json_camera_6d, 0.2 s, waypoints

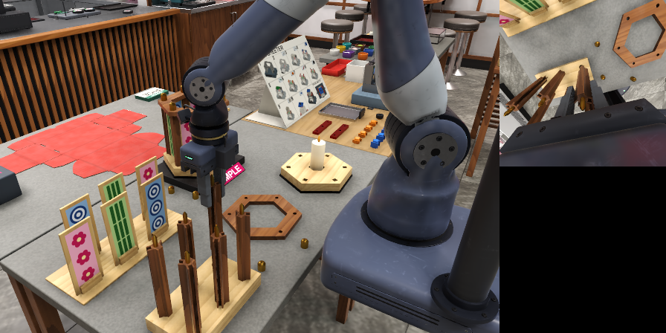R -71 55 763, 0 87 49, 56 -41 72, 31. Base. Camera 628, -1 -87 -49
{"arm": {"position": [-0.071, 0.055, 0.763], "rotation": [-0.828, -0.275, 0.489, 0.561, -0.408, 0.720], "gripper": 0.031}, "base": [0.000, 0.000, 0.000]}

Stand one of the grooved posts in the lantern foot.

{"arm": {"position": [-0.057, 0.018, 0.773], "rotation": [-0.810, -0.286, 0.512, 0.586, -0.404, 0.702], "gripper": 0.000}, "base": [0.000, 0.000, 0.000]}
